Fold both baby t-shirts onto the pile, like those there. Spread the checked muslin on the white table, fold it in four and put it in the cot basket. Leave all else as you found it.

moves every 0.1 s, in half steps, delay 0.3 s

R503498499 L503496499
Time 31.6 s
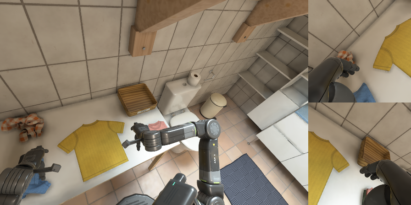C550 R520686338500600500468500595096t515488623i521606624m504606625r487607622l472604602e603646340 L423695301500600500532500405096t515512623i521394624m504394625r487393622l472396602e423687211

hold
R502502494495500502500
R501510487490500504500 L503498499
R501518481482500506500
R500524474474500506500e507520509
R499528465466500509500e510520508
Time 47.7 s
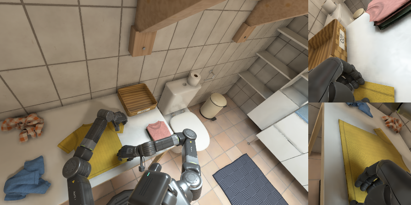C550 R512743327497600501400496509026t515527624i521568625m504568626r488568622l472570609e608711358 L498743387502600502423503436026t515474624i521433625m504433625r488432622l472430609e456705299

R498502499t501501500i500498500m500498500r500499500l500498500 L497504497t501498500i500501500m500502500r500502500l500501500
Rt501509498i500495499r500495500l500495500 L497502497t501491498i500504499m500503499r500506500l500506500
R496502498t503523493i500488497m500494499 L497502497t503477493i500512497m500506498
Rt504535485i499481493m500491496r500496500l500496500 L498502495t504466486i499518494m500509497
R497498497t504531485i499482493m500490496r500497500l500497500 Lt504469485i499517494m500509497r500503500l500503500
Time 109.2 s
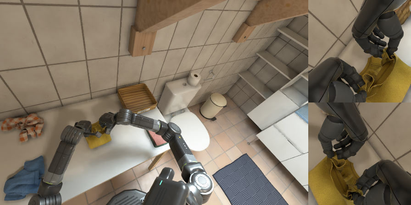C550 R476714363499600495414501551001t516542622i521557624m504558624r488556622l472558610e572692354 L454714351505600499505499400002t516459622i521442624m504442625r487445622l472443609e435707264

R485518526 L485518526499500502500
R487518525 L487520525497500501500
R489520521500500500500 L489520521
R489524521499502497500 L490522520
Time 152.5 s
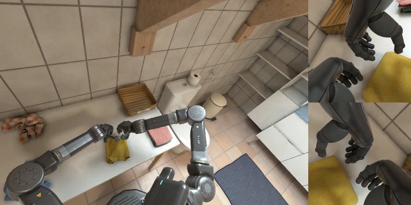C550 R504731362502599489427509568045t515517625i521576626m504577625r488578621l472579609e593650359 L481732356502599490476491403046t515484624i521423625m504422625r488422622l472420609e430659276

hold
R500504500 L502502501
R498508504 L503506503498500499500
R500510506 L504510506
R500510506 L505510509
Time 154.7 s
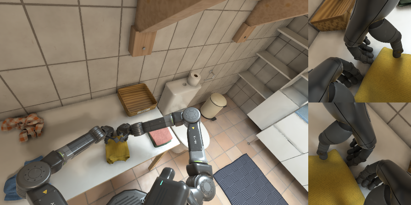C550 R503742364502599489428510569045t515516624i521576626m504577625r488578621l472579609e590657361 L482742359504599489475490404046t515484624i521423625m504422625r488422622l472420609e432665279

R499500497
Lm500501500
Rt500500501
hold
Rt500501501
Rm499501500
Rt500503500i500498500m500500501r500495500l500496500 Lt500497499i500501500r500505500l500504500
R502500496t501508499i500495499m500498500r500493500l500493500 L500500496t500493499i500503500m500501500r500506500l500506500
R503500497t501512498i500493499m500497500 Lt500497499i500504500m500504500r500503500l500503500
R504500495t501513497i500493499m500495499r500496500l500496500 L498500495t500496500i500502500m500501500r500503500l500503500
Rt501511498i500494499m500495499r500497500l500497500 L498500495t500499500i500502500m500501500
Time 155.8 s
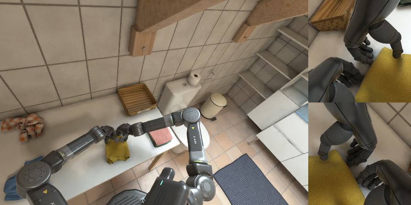C550 R503742364502599489428510569045t515517625i521576626m504577625r488577621l472579609e590657361 L482742359504599489475490404045t515483625i521423625m504423625r488423622l472421610e433665279

R503498497t500508498i500495499m500496499r500497500l500497500 L500500494t500500501r500503500l501504500
R503498497500502500500t500506499i500496500m500497500r500497500l500497500 L500500494t500495500i500503500m500502500r500503500l501504500
R503498497t500505499i500497500m500497500r500497500l500497500 L499500493t501490498i500506499m500504499r500503500
R502498496500500500500i500497500r500497500l500497500 Lt501487497i500507499m500505499r500503500l500503500
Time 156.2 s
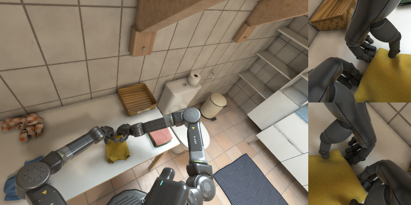C550 R503743364502599489428510569026t516529623i521568624m504572624r488570621l472572609e591657361 L482742358504599489475490404039t515479624i521426625m504425625r488428622l472426610e432665279

R503498497t500504500i500496500m500497500r500497500l500497500 L498500495i500507499m500505499r500503500l500503500
R503498497m500497500r500497500l500497500 L500500496t500492499m500504500r500503500
R504498495t500504500i500496500m500497500r500497500l501497500 L500500496t500495499i500504499m500503500r500503500l500503500
R502498494498500499500t500504499i499496499m500497500r500497500l501497500 L500500496499500502500t500495499i500504499m500503500r500503500l500503500
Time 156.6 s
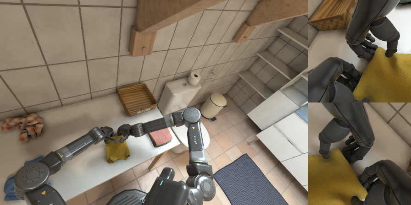C550 R504743363502599488429510569017t516534622i521565624m504568624r488566621l472568609e591657361 L482742357504599489475490404027t516472623i521431625m504429624r488432622l473430610e432665278

Rt500505499i499495499m500497500r500497500l500497500 L498500495t500495499m500503500r500503500l500503500
R503498497m500497500r500497500l500497500 L498498495i500503500
Rt500504499i500495499m500497500 L498498495500500500500t500496499i500504500m500502500r500502500l500502500
R504500495t500504499r500498500l500498500 Lt500496499m500502500r500502500l500502500
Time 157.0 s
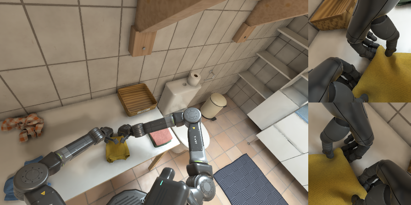C550 R504742363503599488428510569012t516537622i521562625m504565624r488562621l473564609e592657361 L482742356504599489475490404017t516466622i521435624m504433624r488435622l473433610e431665278

R504500495501500498500t500505499i500495499m500498500 L500500496t500496499i500505499m500502500r500502500l500502500
R504500495499500497500i500495499r500498500l500498500 L498500495498500499500m500502500r500502500l500502500
Rt500505499i500494499m500498500 L499500493t500496500m500502500
R503500497i500493498m500497499r500498500l500498500e498492499 Li499505499r500502500l500502500
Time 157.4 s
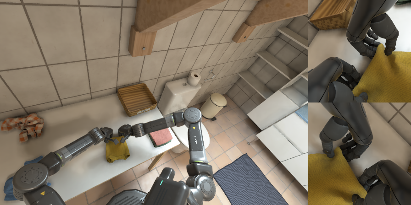C550 R505742362503599487428511569008t516538622i521561625m504562625r488559621l472561609e592657361 L482742356504599488475489404012t516464622i521437625m504436624r488438622l472436610e431665277

Rt500505498 L500500496499500502500m500502500
R504498495t500506498i499493498m500497499 L498500495t500496499i500506499m500502500r500502500l500502500
Rr500499500l500499500 Lm500503500r500502500
Lt500495499i500507499l500502500
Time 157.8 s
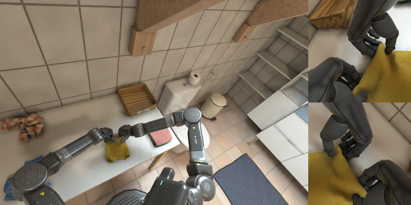C550 R505742362504599487429512569007t516539622i521561625m504561625r488557621l472559609e592656361 L481742355504599487475489404009t516462622i521438625m504438624r488440622l472438610e431664277

Lm500503499
Ri500492498 Li499507498r500501500l500502500
Lt500494498i499508498m500503499r500502500
Lm500503499l500502500
hold
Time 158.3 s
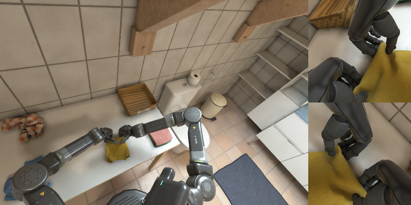C550 R506742361504599487428512569006t517540622i521561626m504560624r488556621l472558609e592656360 L481742355504599487475488404006t516460622i521439625m504440625r488443622l472442610e431664277

Rm500497499 Lm500503499r500501500
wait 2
R502492496r500499500 L500492494m500503499
R504482495500498500500 L501484492502498501500
R504474495502496501500l500499500 L504476491
R504470495 L504472491502498501500i500508498
R504466495503498499500 L503468493502496501500
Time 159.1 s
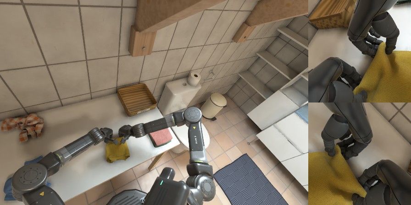C550 R506742361504599487428512569006t517539622i521561626m504560624r488555621l472558609e592655360 L482741354504599487475488404005t516460622i521439626m504440625r488445622l472443610e431664277

R504464495504496500500 L503466493504496502500m500503499
R506464496504496502500 L503462493504496502500t500493498r500501500
R505464498504496502500 L504462495504496502500l500501500e498474495
R504460500504496502500 L504460495504496502500e500470496
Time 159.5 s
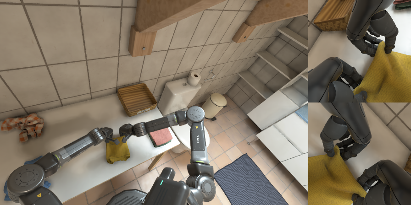C550 R506736360504599488427511567006t517539622i521560626m504560624r488555621l472557609e594652360 L482736353503599489477490403005t516460622i521440626m504441625r488445622l472443610e430661276

R504458500504496502500 L504460495504496502500m500503499
R504456502504496502500e512472492 L503456497504494502500i499508497
R504458502504494502500 L505456498504494502500m500504499
R505456504504494502500 L505454498504494502500
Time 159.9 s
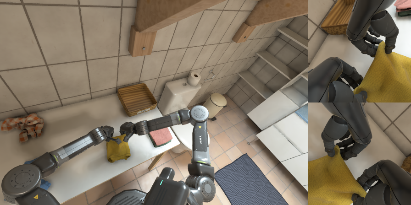C550 R507728360503600491425508565006t517539622i521560626m504560624r488555621l472557609e597649359 L483729352503600491480492402005t516460623i521440626m504441625r488446622l472444610e429656274

R505456504504494502500 L503456497504494502500
R504454506504494502500 L504454502504496502500t500492498r500501500
R503454508504494502500 L503454503504494502500
R501454513506494502500 L503456508506494502500l500501500
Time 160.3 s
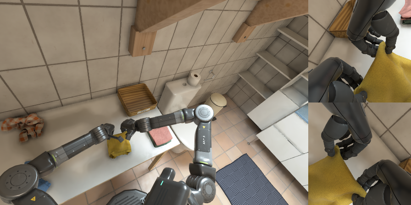C550 R508720361502600494422506563006t517539622i521560626m504560624r488555621l472557609e600644358 L484720352502600494484494401004t516460623i521440625m504441625r488446622l472444610e429651273

R500456515506494502500e508478490 L502456510506494502500
R501456518506494502500 L502456512506494502500i500509498
R500456520506496502500t499507498 L501456513506494502500t501492497e510476502
R500456522506496502500 L500458515506496502500m500504498r500501500e513476505
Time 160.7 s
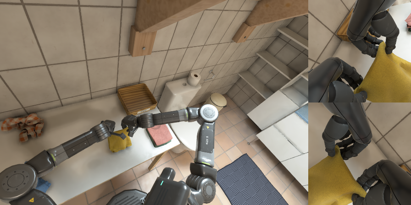C550 R508711364501600497419503559006t517539622i521560626m504560624r488555621l472557609e603640356 L485712354501600497488497401004t516460623i521440625m504441625r488447622l472445610e430647273

R499458523504494502500 L500458515504496502500t501491497i499509497m500505498l500501500e513478505
R499460523504494502500 L499462517504494502500
R499462523506496502500i499492498 L499464517506494502500
R497462523506496502500 L501464518506496502500
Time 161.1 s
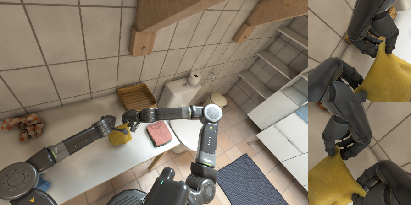C550 R508703368500600501417500556005t517540622i521560626m504560624r488555621l472557609e605636354 L485703357499600501492501400004t516460623i522441626m504441625r488447622l472445610e432643273

R497466523504494502500 L499466517504496502500
R498468521504494502500m500497500r500499500 L497468516504496502500
R498470521506496502500l500499500 L498472514504496502500
R499474519i500491497 L498474514504496502500
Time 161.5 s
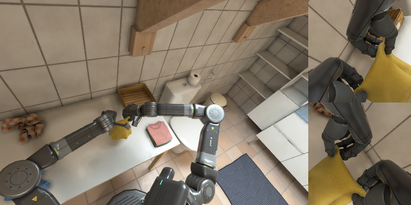C550 R507696373499600503415497553005t517540623i521560626m504560624r488555621l472557609e607635354 L485696362498600504495504400004t516460623i521441626m504442625r488448622l472446610e434639274

R499476517503498503500t499508498 L499478513504496502500
L500486506
R500492504 L500494500
Ri499491497m501496499r500499500l500499500
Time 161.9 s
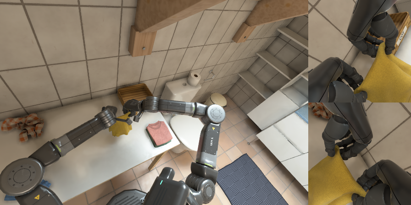C550 R507690378497600506414495550005t517539623i521560626m504559625r488554621l472556609e607635353 L485690366497600506499506400004t516460623i521441626m504442625r488448622l472446610e437637276

hold
Rt499509497
Ri500490497
Rr500499500
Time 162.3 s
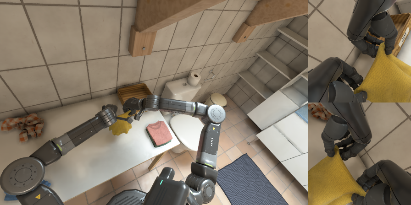C550 R507690378497600506414494550005t517540623i521560626m504559625r488553621l472555609e608635353 L485690366497600506499506400004t516460623i521441626m504442625r488448622l472446610e437637276

hold
Rl501499500
hold
hold
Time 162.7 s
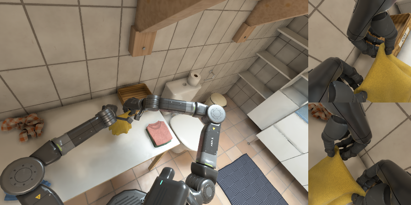C550 R507690378497600506414494550004t517540623i521560626m504558626r488553621l472555609e608635353 L485690366497600506499506400004t516460623i521441626m504442625r488448622l472446610e437637276

hold
hold
hold
hold
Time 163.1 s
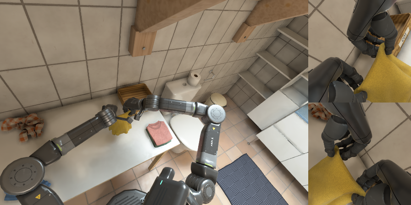C550 R507690378497600506414494550005t517540623i521560626m504558626r488552621l473554609e608635353 L485690366497600506499506400004t516460623i521441626m504442625r488448622l472446610e437637276

hold
hold
hold
hold
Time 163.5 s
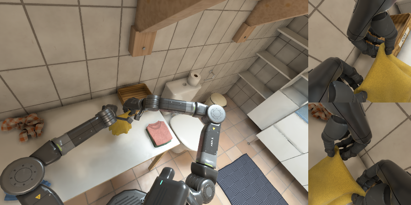C550 R507690378497600506414494550005t517540623i521560626m504558626r488552621l473554609e608635353 L485690366497600506499506400004t516460623i521441626m504442625r488448622l472446610e437637276

B499497500
B497490500
B493479500
B489467500
B486456500
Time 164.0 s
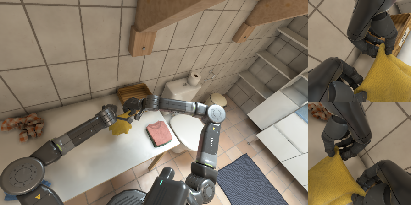C550 R507690378497600506414494550005t517540623i521560626m504558626r488552621l473554609e608635353 L485690366497600506499506400004t516460623i521441626m504442625r488448622l472446610e437637276

B484448501
L504498500499500502500 B482443501
Rm500496498 B481440501
B481438500
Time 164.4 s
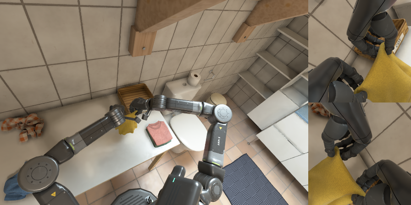C550 R519690381497600506414494550005t517540623i521560626m504558626r488552621l473554609e621635356 L498690368497600507499506400004t516460623i521441626m504442625r488448622l472446610e450637279

B481439500
B482443500
B484448501
B486457501
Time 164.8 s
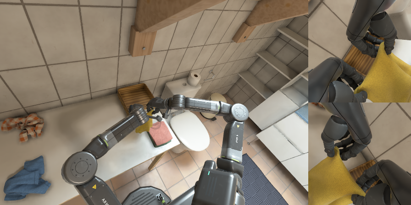C550 R545690386497600506414494550004t517540623i521560626m504558625r488552621l473554609e646635362 L523690374496600506499506400004t516460623i521441626m504442625r488448622l472446610e475637284

B489467500
R493498495 B493478500
B497489500
hold
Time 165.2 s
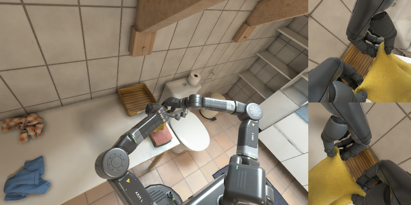C550 R568690392496600506414494550004t517540623i521560626m504558625r488552621l473554609e667635367 L546690379496600506499506400004t516460623i521441626m504442625r488448622l472446610e497637289

hold
hold
hold
hold
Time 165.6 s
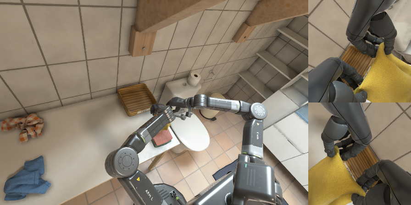C550 R573690393497600506414494550004t517540623i521560626m504558625r488552621l473554609e673635368 L551690380496600506499506400004t516460623i521441626m504442625r488448622l472446610e503637290

hold
hold
hold
R499498497 L499498497
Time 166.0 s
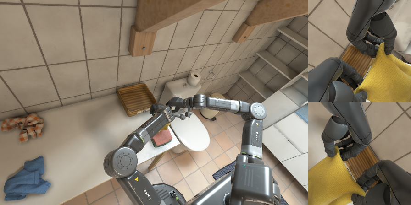C550 R573690392497600506414494550004t517540623i521560626m504558625r488552621l473554609e674635368 L551690380496600506499506400004t516460623i521441626m504442625r488448622l472446610e504637290

hold
hold
hold
hold
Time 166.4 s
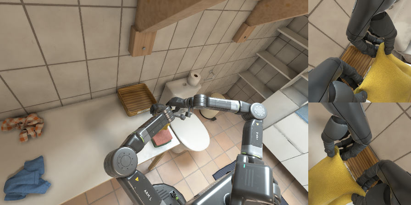C550 R573690393497600506414494550004t517540623i521560626m504558625r488552621l473554609e674635368 L551690380496600506499506400004t516460623i521441626m504442625r488448622l472446610e504637290

hold
R497498501502500501500 L496500500502500501500
R497500503506500502500 L494500504506500502500
R497504507507500503500 L493502506507500503500
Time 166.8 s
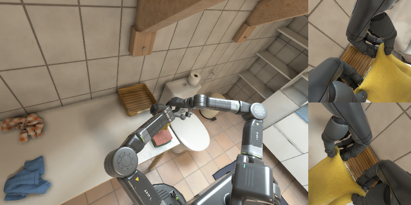C550 R573690393497600506414494550004t517540623i521560626m504558625r488552621l473554609e674635368 L552690380496600506499506400004t516460623i521441626m504442625r488448622l472446610e504637290

R496504509509500504500 L494504508509500504500
R495504511508500506500 L494504510509500504500
R493504512510500506500 L494504510510500506500
R492506514510500506500 L493504512510500506500
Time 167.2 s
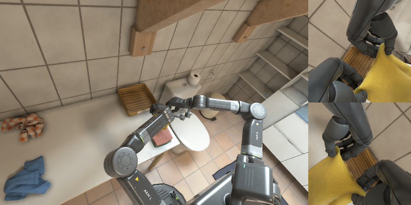C550 R572690394495599509414491550004t517540623i521560626m504558625r488552621l473554609e674635368 L551690381495599509499509400004t516460623i521441626m504442625r488448622l472446610e504637290

R492504514512500507500 L493506512512500507500
R492506514512500507500 L490506513512500507500
R493506512512500507500 L490508513512500507500
R493506512513500505500 L490506513513500505500
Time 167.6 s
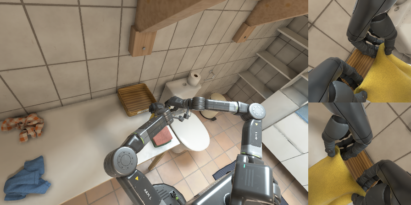C550 R571692397491598516414485549004t517540623i521560626m504558625r488552621l473554609e674637369 L549692385491598516499516401004t516460623i521441626m504442625r488448622l472446610e504638291

R492504514513500505500 L490506513513500505500
R492504514510500506500 L491506511511500505500
R493504512510500506500e498510504 L494506510510500506500e502506505
R494504510510500506500e498508504 L494504510510500506500e505504504
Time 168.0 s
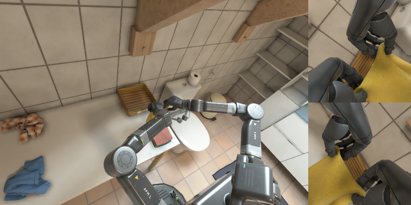C550 R569694401486596525415476547004t517540623i521560626m504558625r488552621l473554609e673640370 L547693389486596525497525403004t516460623i521441626m504442625r488448622l472446610e503641292

R494504508510500506500 L494502510508500506500i499509497
R496504509508500506500 L492504508509500504500
R495502507507500503500 L493502506507500503500
R497500503 L495500502
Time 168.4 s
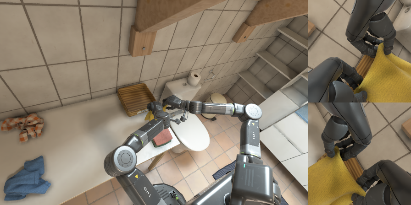C550 R567695404483593531416469545004t517540623i521560626m504558625r488552621l473554609e673641370 L546695391482593531496531405004t516460623i521441626m504442625r488448622l472446610e504642293

L498498499502500501500
L499498497
hold
hold
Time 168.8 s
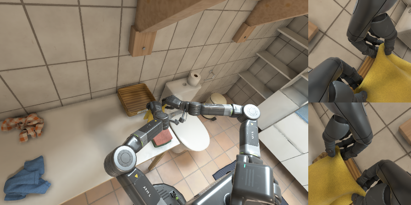C550 R566696406480591535417465544004t517540623i521560626m504558625r488552621l473554609e673644371 L545696393480592535495535406004t516460623i521441626m504442625r488448622l472446610e503643293

hold
hold
hold
hold
